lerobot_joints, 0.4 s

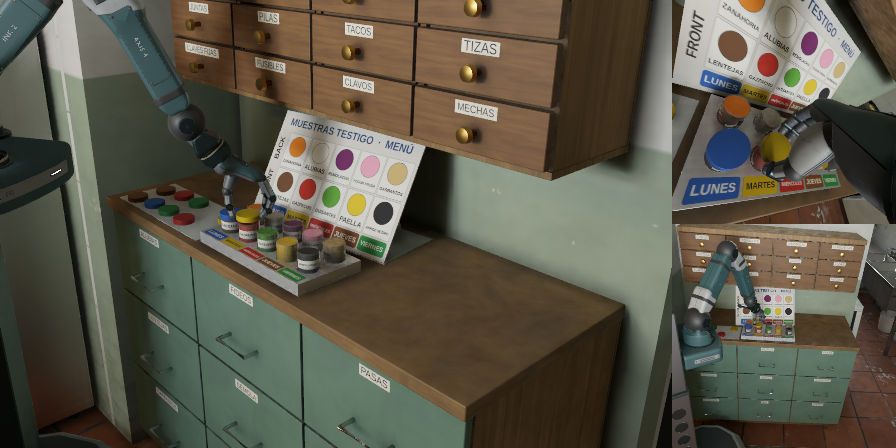R joints -29 34 121 -12 0, 505 266 939, 0 0 -100, 88 48 0, 48, tips 16 14 125, 22 77 125, 4 76 126. Torso joints 707. Base. Camera 1117 -1047 1500, -28 88 -38, 95 30 0
{"j1.pos": -29.2, "j2.pos": 33.6, "j3.pos": 121.2, "j4.pos": -11.8, "j5.pos": 0.3, "grip.pos": 50, "thumb_x.pos": 15.6, "thumb_y.pos": 14.1, "thumb_z.pos": 124.5, "index_x.pos": 21.7, "index_y.pos": 77.2, "index_z.pos": 125.3, "middle_x.pos": 3.7, "middle_y.pos": 76.4, "middle_z.pos": 125.7, "t1.pos": 707.5, "forward.pos": 0.0, "left.pos": 0.0, "turn_left.pos": 0.0}

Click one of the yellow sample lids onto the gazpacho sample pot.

{"j1.pos": -28.9, "j2.pos": 33.7, "j3.pos": 121.3, "j4.pos": -12.3, "j5.pos": 0.1, "grip.pos": 46, "thumb_x.pos": 15.8, "thumb_y.pos": 16.0, "thumb_z.pos": 124.4, "index_x.pos": 21.6, "index_y.pos": 75.9, "index_z.pos": 125.2, "middle_x.pos": 3.8, "middle_y.pos": 75.3, "middle_z.pos": 125.5, "t1.pos": 707.5, "forward.pos": 0.0, "left.pos": 0.0, "turn_left.pos": 0.0}
